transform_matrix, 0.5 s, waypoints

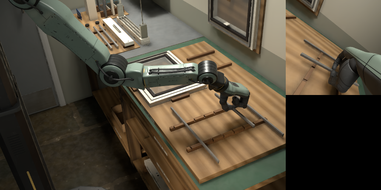R 726 -280 81, 4 -1 -100, 100 -6 4, 0, tips 23 43 128, 25 65 131, 8 53 78, -13 50 70. Base. Camera 39 -1225 979, 25 78 -57, 92 -37 -10
matrix: 0.059 0.998 0.036 0.726 0.998 -0.059 -0.006 -0.280 -0.004 0.036 -0.999 0.081; gripper: 0.000; thumb: 0.023 0.043 0.128; index: 0.025 0.065 0.131; middle: 0.008 0.053 0.078; ring: -0.013 0.050 0.070
base: 0.000 0.000 0.000

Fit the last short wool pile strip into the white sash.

matrix: -0.040 0.996 0.073 0.719 0.999 0.042 -0.020 -0.265 -0.023 0.072 -0.997 0.098; thumb: 0.023 0.049 0.126; index: 0.026 0.059 0.128; middle: 0.008 0.054 0.076; ring: -0.013 0.052 0.067
